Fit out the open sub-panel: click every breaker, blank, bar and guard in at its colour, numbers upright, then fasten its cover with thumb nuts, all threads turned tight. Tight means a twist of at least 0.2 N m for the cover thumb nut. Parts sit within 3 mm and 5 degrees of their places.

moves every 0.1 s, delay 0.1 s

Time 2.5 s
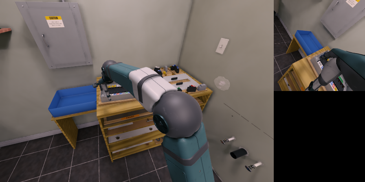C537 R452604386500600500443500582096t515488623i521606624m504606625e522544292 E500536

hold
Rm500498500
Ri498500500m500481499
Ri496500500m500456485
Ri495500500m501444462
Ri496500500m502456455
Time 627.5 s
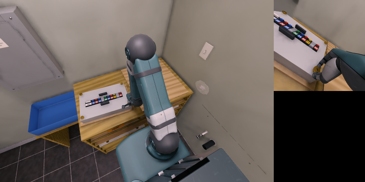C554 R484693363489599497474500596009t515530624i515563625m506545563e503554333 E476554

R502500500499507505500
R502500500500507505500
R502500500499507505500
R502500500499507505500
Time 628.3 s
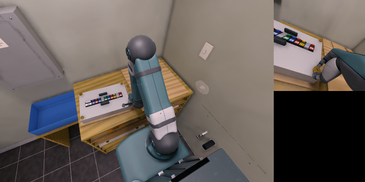C554 R484693363474597498493500600009t515530624i515563625m506545563e504555335 E476554

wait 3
R502500500
hold
hold
Rt505515496i502486496
Rt502505499i501495499
Rt500499500i500501500
Rt500497500i500503500
Rt500495500i500505500
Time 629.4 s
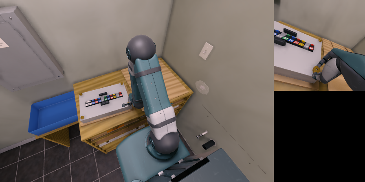C554 R485693363474596499494500600011t515528624i515564625m506545563e504555335 E476554

Rt501494500i500506500m500498503
Rm500498507
Rt500498500m500499509
hold
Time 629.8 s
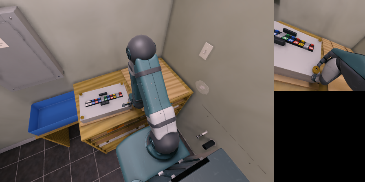C554 R485693363474596499494500600019t515523624i515570625m506543566e504555335 E476554

Rm500501505
hold
hold
hold
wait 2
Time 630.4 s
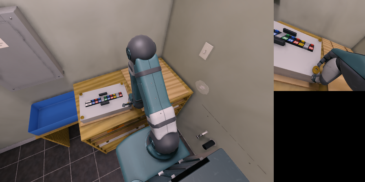C554 R485693363474596499494500600020t515523624i515571625m506544574e504555335 E476554

R499499500500497497500
R498499500501492494500
R496499500502485490500
R496500500503480486500
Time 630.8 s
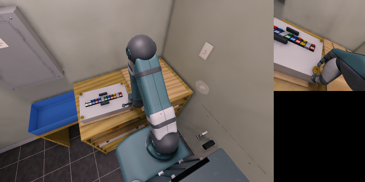C554 R484693363479598498486499599020t515523624i515571625m506544574e504555334 E476554

R496500500504477484500
R496500500506475484500
R497500498508474484500
R497500498509475485500
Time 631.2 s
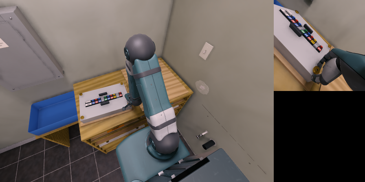C554 R484693363503600502453499588020t515523624i515571625m506544574e502553332 E476554

R497500497510476487500
R498501497510478488500
R499501497508483491500
R499500498506489494500t500505500i500495500
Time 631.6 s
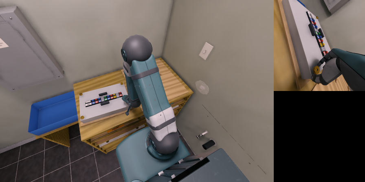C554 R484693363517597518429500570020t515523624i515571625m506544574e500553331 E476554

hold
R500500500501498499500i500495500
Rt500504500i500495500
Rt500503500i500495500
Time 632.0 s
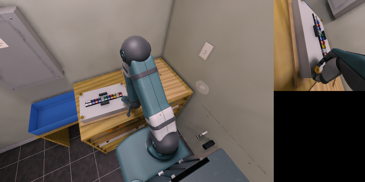C554 R484693363520595525422500562013t515527624i515566625m506544574e499554332 E476554

Rt500504500i500495500
Rt500502499i500496499
Rt501510497i502489496m500500498
Rt502518494i503482493m500500497
R500500500t502520494i503480493
Rt501517495i502483494m500500497
R500500500498503502500t501510497i502490497m500500497
R500500501497506503500t501508498i501492498m500500497
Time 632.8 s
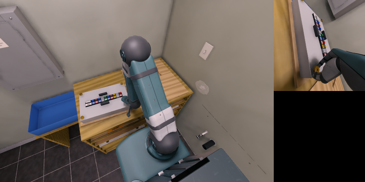C554 R483693363520595525422500562009t515530624i515563625m507544571e499554332 E476554

R501499501496507503500m500500497
R501499501496507503500m500500497
R501500501496507504500m500500497
R501500501497507504500t503511497i502489497m500500497
